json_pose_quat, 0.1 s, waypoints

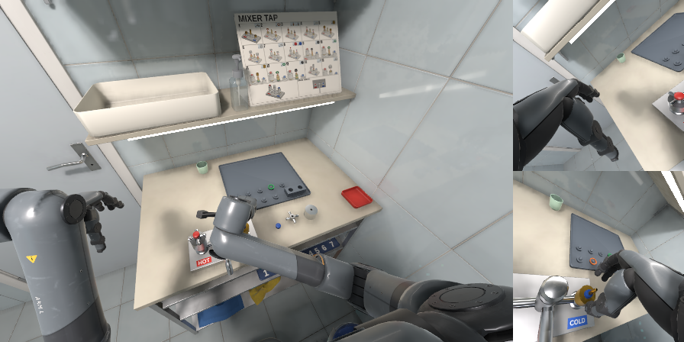R 484 -69 128, 0 1 -100, 88 -47 0, 54, tips 17 12 123, 27 82 125, 6 82 125, -13 40 66. L 468 267 272, 0 0 -100, -100 0 0, 96, tips 17 13 122, 29 -106 123, 6 -107 125, -18 -107 121. Base. Camera 130 -22 682, 71 -19 -68, -26 -96 0
{"right": {"position": [0.484, -0.069, 0.128], "rotation": [0.001, -0.858, -0.513, -0.003], "gripper": 0.054, "thumb": [0.017, 0.012, 0.123], "index": [0.027, 0.082, 0.125], "middle": [0.006, 0.082, 0.125], "ring": [-0.013, 0.040, 0.066]}, "left": {"position": [0.468, 0.267, 0.272], "rotation": [0.001, 0.707, -0.707, 0.000], "gripper": 0.096, "thumb": [0.017, 0.013, 0.122], "index": [0.029, -0.106, 0.123], "middle": [0.006, -0.107, 0.125], "ring": [-0.018, -0.107, 0.121]}, "base": [0.000, 0.000, 0.000]}

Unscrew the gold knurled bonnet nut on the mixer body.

{"right": {"position": [0.483, -0.069, 0.121], "rotation": [0.001, -0.880, -0.475, -0.004], "gripper": 0.039, "thumb": [0.018, 0.027, 0.122], "index": [0.026, 0.076, 0.125], "middle": [0.006, 0.075, 0.124], "ring": [-0.013, 0.040, 0.064]}, "left": {"position": [0.467, 0.266, 0.272], "rotation": [0.000, 0.707, -0.707, 0.000]}, "base": [0.001, 0.000, 0.001]}
